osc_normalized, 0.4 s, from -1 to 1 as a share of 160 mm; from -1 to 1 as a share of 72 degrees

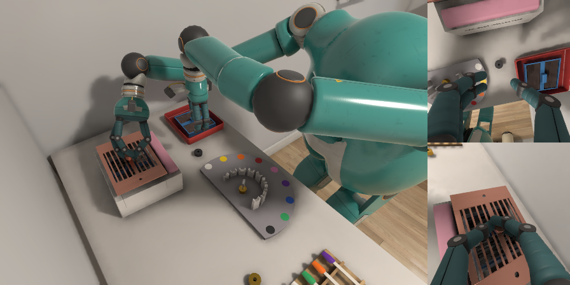R 638 -111 118, 27 67 -70, 96 -12 25, 1, tips 0 -14 145, 12 -6 142, -12 15 146. L 436 -158 141, 0 0 -100, 2 -100 0, 40, tips 0 29 146, 12 -28 146, -12 -28 146. Base. Camera 589 418 629, -24 -68 -69, -95 32 2

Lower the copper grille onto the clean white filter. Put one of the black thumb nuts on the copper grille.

[0.001, 0.001, -0.046, 0.000, 0.000, 0.000, 1.00, 0.000, 0.000, 0.000, 0.000, 0.000, 0.000, 0.000, 0.000, 0.000, 0.000, 0.000, 0.000, 0.000, 0.000, 0.000, 0.36, 0.000, 0.000, 0.000, 0.000, 0.000, 0.000, 0.000, 0.000, 0.000, 0.000, 0.000, 0.000]
